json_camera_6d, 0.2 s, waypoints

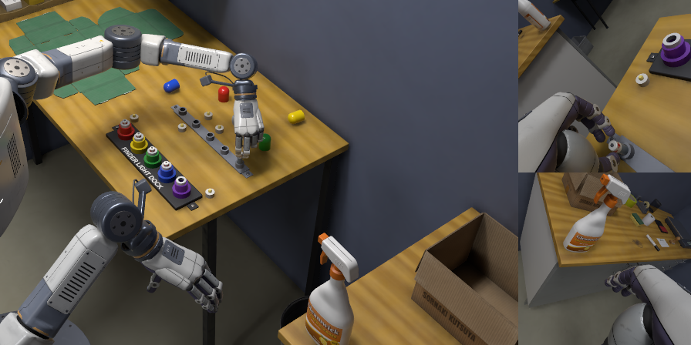R -136 216 1348, -5 73 69, 99 12 -5, 96, tips 15 -12 123, 21 106 124, 4 106 125, -13 107 122, -28 104 102. L -49 -64 2000, -5 72 69, -14 -69 71, 20, tips 15 -29 124, 24 -64 125, 6 -64 125, -10 -41 66, -21 -39 59. Base. Camera 1393, 5 -73 -69
{"right": {"position": [-0.136, 0.216, 1.348], "rotation": [0.121, -0.677, 0.726, 0.991, 0.119, -0.054], "gripper": 0.096, "thumb": [0.015, -0.012, 0.123], "index": [0.021, 0.106, 0.124], "middle": [0.004, 0.106, 0.125], "ring": [-0.013, 0.107, 0.122], "little": [-0.028, 0.104, 0.102]}, "left": {"position": [-0.049, -0.064, 2.000], "rotation": [-0.989, 0.064, -0.137, -0.143, -0.686, 0.713], "gripper": 0.020, "thumb": [0.015, -0.029, 0.124], "index": [0.024, -0.064, 0.125], "middle": [0.006, -0.064, 0.125], "ring": [-0.010, -0.041, 0.066], "little": [-0.021, -0.039, 0.059]}, "base": [0.000, 0.000, 0.000]}

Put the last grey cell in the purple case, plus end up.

{"right": {"position": [-0.136, 0.215, 1.348], "rotation": [0.121, -0.677, 0.726, 0.991, 0.119, -0.054], "gripper": 0.096, "thumb": [0.015, -0.012, 0.123], "index": [0.021, 0.106, 0.124], "middle": [0.004, 0.106, 0.125], "ring": [-0.013, 0.107, 0.122], "little": [-0.028, 0.104, 0.102]}, "left": {"position": [-0.050, -0.056, 2.008], "rotation": [-0.989, 0.059, -0.138, -0.141, -0.688, 0.712], "gripper": 0.014, "thumb": [0.015, -0.032, 0.124], "index": [0.024, -0.060, 0.125], "middle": [0.006, -0.060, 0.125], "ring": [-0.010, -0.041, 0.065], "little": [-0.021, -0.039, 0.059]}, "base": [0.000, 0.000, 0.000]}
